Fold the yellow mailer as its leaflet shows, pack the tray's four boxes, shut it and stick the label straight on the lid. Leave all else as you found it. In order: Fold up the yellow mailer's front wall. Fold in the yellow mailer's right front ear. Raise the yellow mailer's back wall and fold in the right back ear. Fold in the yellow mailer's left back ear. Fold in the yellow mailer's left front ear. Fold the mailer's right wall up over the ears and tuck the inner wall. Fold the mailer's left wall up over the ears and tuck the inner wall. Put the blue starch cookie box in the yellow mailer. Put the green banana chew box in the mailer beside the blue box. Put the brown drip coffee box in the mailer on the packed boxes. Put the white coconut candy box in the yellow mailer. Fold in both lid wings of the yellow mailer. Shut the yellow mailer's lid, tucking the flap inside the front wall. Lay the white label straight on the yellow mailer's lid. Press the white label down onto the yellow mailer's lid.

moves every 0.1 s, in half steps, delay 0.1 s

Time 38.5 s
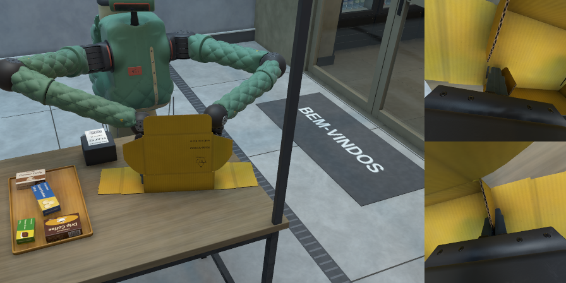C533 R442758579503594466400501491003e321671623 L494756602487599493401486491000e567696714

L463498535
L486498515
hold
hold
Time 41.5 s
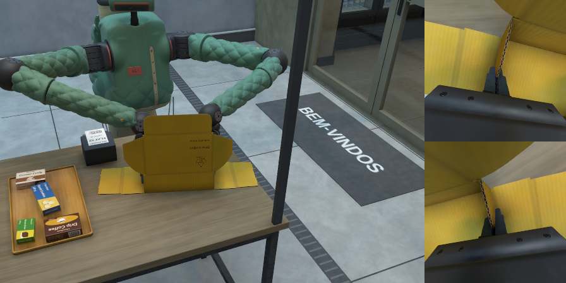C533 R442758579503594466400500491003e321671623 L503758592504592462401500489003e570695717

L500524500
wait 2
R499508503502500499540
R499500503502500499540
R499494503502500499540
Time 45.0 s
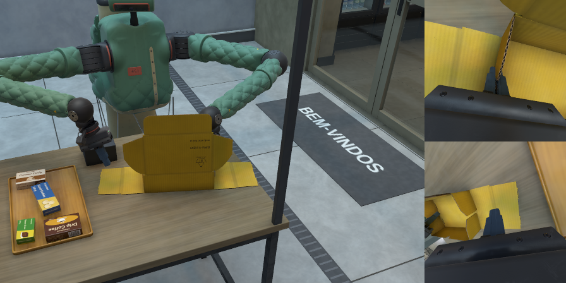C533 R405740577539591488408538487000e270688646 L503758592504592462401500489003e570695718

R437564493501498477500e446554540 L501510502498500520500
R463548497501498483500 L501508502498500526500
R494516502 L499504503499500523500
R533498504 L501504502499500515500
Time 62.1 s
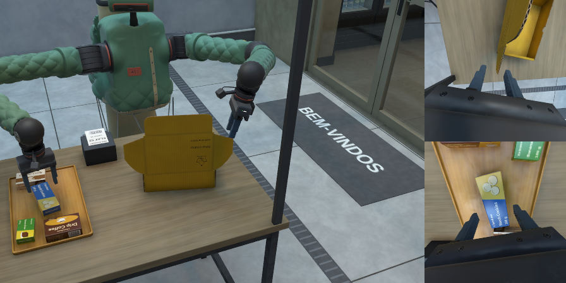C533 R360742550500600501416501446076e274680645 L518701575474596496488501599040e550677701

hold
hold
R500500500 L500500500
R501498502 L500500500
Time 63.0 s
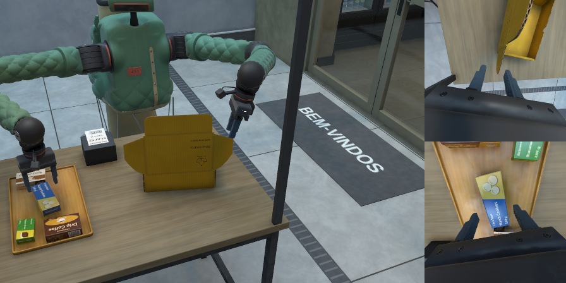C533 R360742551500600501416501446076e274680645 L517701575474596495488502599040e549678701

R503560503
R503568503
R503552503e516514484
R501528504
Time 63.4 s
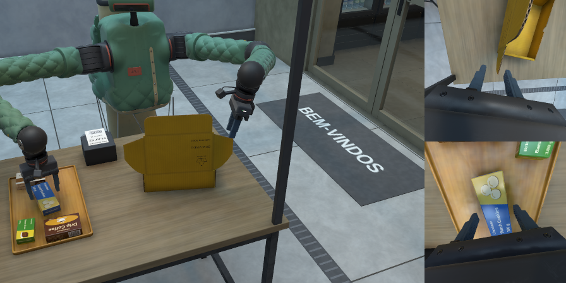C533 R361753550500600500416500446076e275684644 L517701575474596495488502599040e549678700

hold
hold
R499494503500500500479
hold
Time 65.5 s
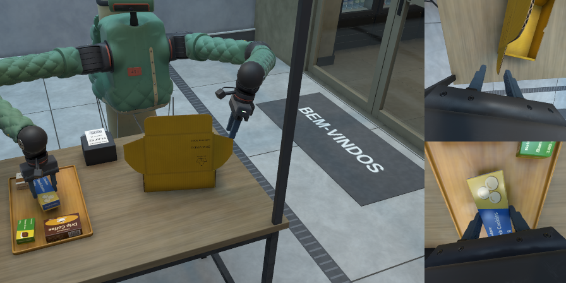C533 R361744552500600499417500444057e273681646 L517701575474596495488502599040e550677701

R535422611502464499500e478490522
R541452630500454500500e477502520
R546472632500448500500e480504517
R558478618502448499500e499494503
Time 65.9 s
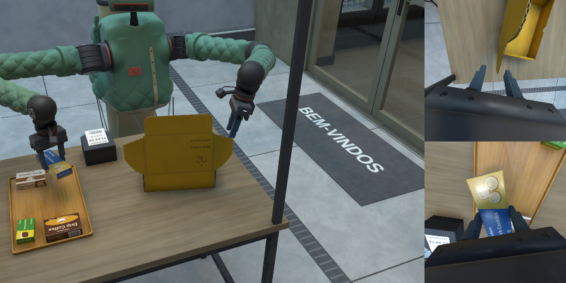C533 R368731575500600499436499424057e266680652 L517701575474596495488502599040e549678700

R586484571503448501500
R612490521503450501500 L501498504
R627498496502456499500e603460429
R625502492500466500500e607466433
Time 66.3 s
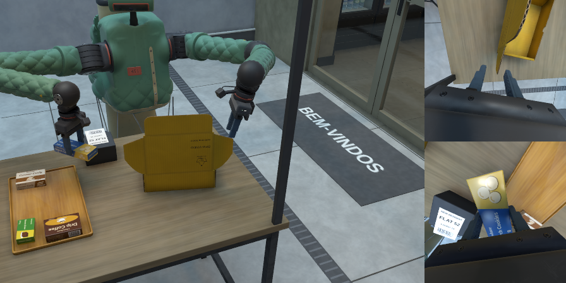C533 R387728587500600500468500405057e278674644 L518701575474596495488502599040e549678700

R616502503500476500500e601474441
R613502512499482498500e601476447
R612500517499486498500e600478451
R613502519500486500500e604484452
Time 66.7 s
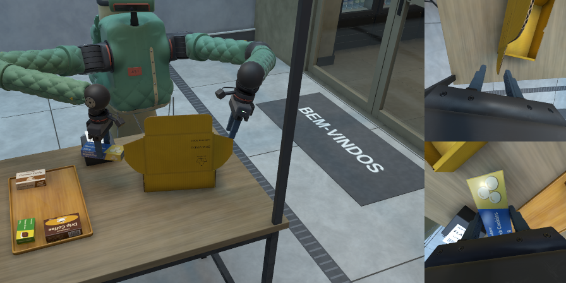C533 R411730587500600500484500401057e297667634 L517701575474596495488502599040e549677700

R615504518500484500500e608488455
R615504518499484498500e609492459
R615504518499484498500e612494462
R615502520499484498500e615496466
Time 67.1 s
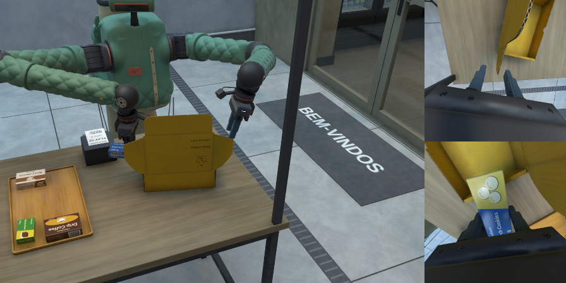C533 R436731590500600500495500400057e318664627 L517701575474596495488501599040e549677700

R611502519498484501500e614502470
R613502519498484501500e617506473
R615504518500484500500e621508476
R604502517499486498500e608510483
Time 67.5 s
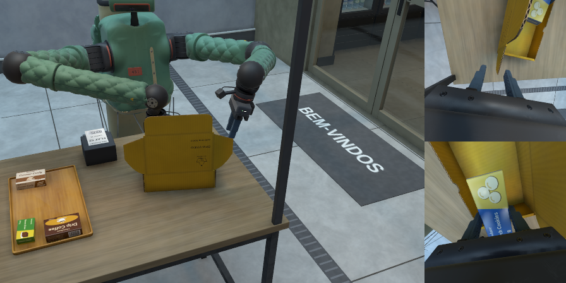C533 R459732594500600500507500400057e339663622 L517701575474596495488502599040e549677700

R567500512
R523496505
hold
R497496503
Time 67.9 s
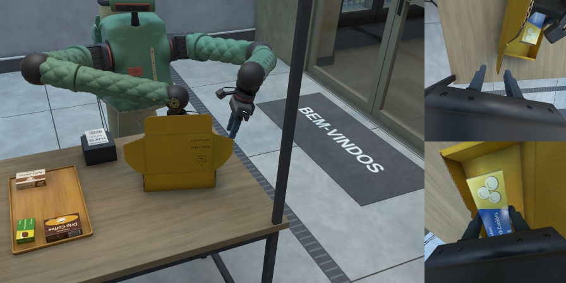C533 R471733595500600500512500401057e347663622 L517701575474596495488502599040e549677700

hold
hold
L503498503
R501498502 L502496506
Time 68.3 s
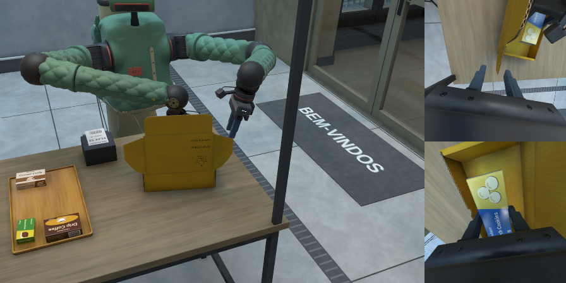C533 R471733595501600500512500401057e347663622 L518701575474596495488502599040e549677701

L502496506
hold
hold
R499498511500498500500
R500506519500496500500
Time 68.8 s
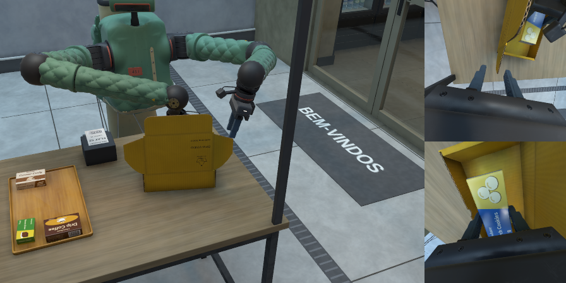C533 R471733595501600500512500401057e347663621 L518701575474596495488502599040e550677701

R501536516500496500500
R501568508e520540485
R501584504e522544485
R501580502e522546485
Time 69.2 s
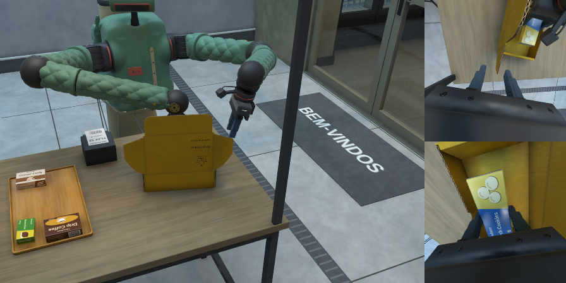C533 R471744598500600500514500401057e348668620 L518701575474596495488502599040e550677701

R501562504e519544486
R499536503500500500517e516530491
R499512503
hold
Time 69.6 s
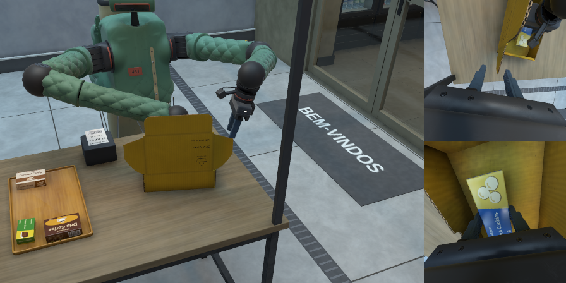C533 R471756598500600500514500401057e348672618 L518701575474596495488502599040e550677701

hold
hold
R501498502
hold
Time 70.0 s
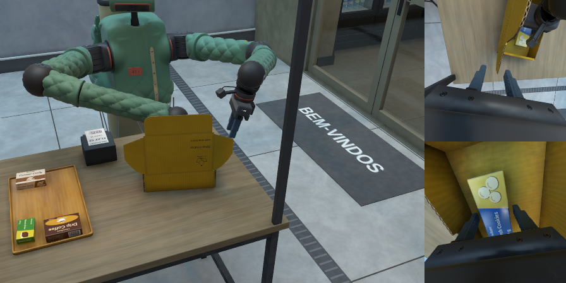C533 R471756598500600500514500401074e349672618 L518701575474596495488502599040e550677701

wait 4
R499496503
hold
hold
hold
R501452502
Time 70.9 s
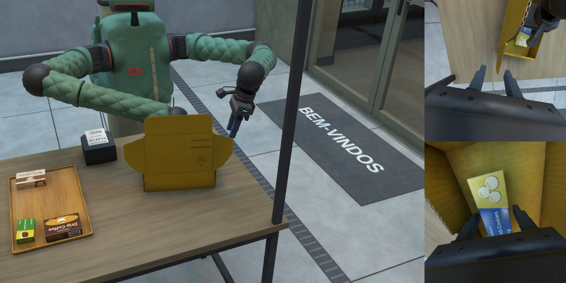C533 R471755598500600500514500401074e348672618 L518701575474596495488502599040e550677701

R501408502e509470508
R497386503e502460512
R484400503500500500534e493470511
R441430493501498497500e448492508
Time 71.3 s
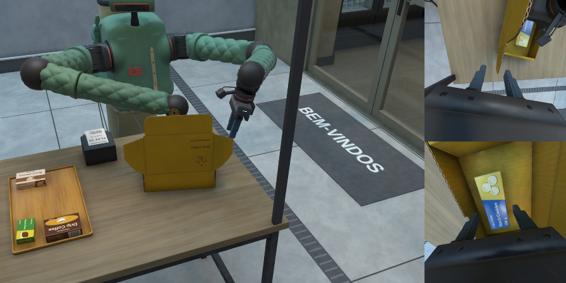C533 R470738598501600500514500401074e345664621 L518701575474596495488502599040e550677701

R394460483500496494500e401510511
R361480477501496491500e371524516
R352486478502496493500e364532522
R355488479502496493500e372536528
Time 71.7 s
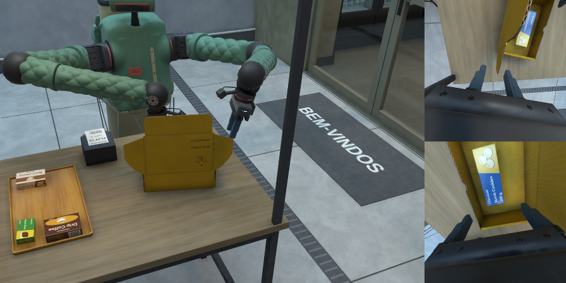C533 R448731594505600501516500401108e319666626 L518701575474596495488502599040e550677701

R355490479502496493500e375538536
R358490476502496493500e384542539
R364492468502496493500e397544539
R380494446502496493500e426542530
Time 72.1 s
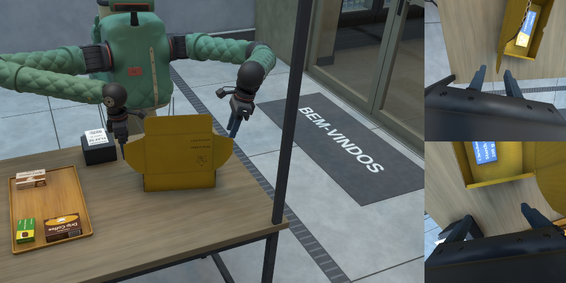C533 R418729588511599502520500402108e291673635 L518701575474596495488502599040e550677701

R393498421503496495500e450536520
R410504401503496495500e480530504
R418506386500496494500e498524494
R420506379500496494500e509522489
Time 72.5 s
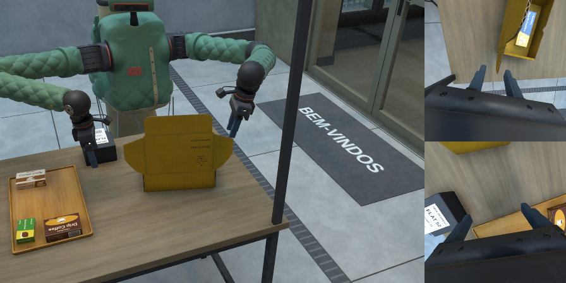C533 R396730570516599505523501403108e282680639 L518701575474596495488502599040e550678701

R420504381500496494500e520516483
R420506381500496494500e532514475
R423506382498496494500
R425508383498496494500
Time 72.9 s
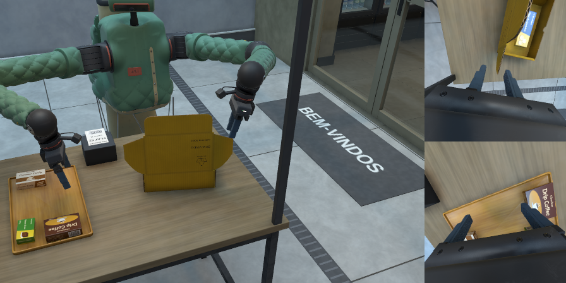C533 R378732545521598506526501403108e284683637 L518701575474596495488502599040e550678701

R429514388500496494500e561518460
R440520404
R449526418
R457530430497500499500
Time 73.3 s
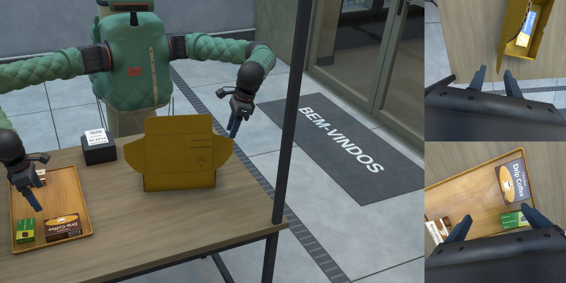C533 R364736522524597508528501404108e293686631 L518701575474596495488502599040e550678701

R462530441
R476520464
hold
R504494501498500501500
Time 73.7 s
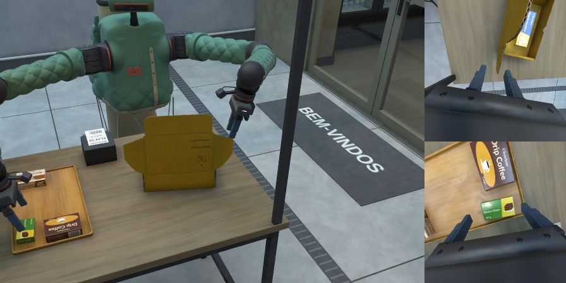C533 R357742512525596508528500404108e298689628 L518701575474596495488502599040e550677701

R504494505
R503496503500500500500e531500486
Re531502486
hold
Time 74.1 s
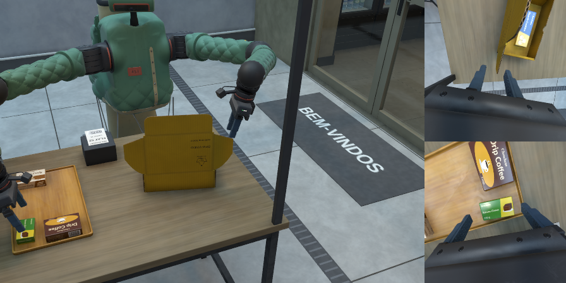C533 R357742512525596507528500404108e299688628 L518701575474596495488502599040e550678701

hold
R499526504
R499556504500502500500
R499566504500504500500
